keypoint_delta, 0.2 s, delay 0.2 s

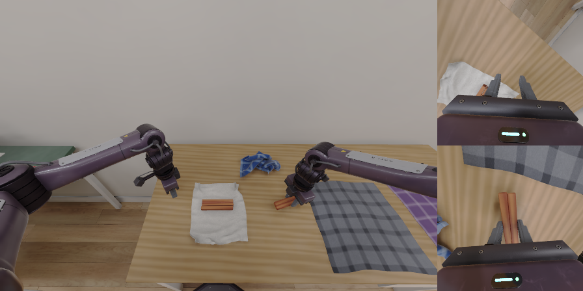R 310 663 328, 0 100 0, 30 0 -95, 31. L -191 609 343, 0 100 0, -51 0 86, 40. Base. Head 0 45. Camera 1532, 0 71 70, 100 0 0

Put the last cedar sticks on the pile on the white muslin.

R417485501507501497497501505 L499500500500501501501501501 E500500
